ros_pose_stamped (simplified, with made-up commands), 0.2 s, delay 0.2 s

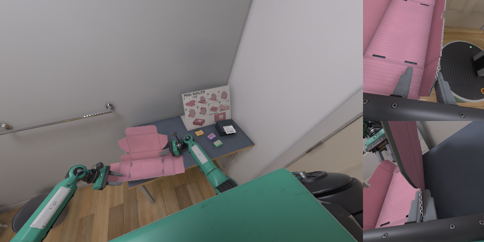R 569 -34 810, 6 95 -32, 92 -17 -34, 2. L 478 228 822, -12 -71 -69, -99 17 0, 38. Base. Camera 131 -24 1557, 66 -23 -72, -33 -94 0
right_pose: {position: {x: 0.5694, y: -0.0336, z: 0.8102}, orientation: {x: -0.684, y: -0.436, z: -0.345, w: 0.471}}
right_gripper: {position: 0.0022}
left_pose: {position: {x: 0.4778, y: 0.2275, z: 0.8222}, orientation: {x: 0.595, y: -0.702, z: 0.252, w: 0.300}}
left_gripper: {position: 0.0384}
base: {forward: 0.0000, left: 0.0000, turn_left: 0.000}

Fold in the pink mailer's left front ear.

right_pose: {position: {x: 0.5691, y: -0.0339, z: 0.8097}, orientation: {x: -0.683, y: -0.442, z: -0.342, w: 0.470}}
right_gripper: {position: 0.0003}
left_pose: {position: {x: 0.5073, y: 0.2218, z: 0.8204}, orientation: {x: 0.586, y: -0.689, z: 0.272, w: 0.329}}
base: {forward: 0.0001, left: 0.0001, turn_left: 0.000}
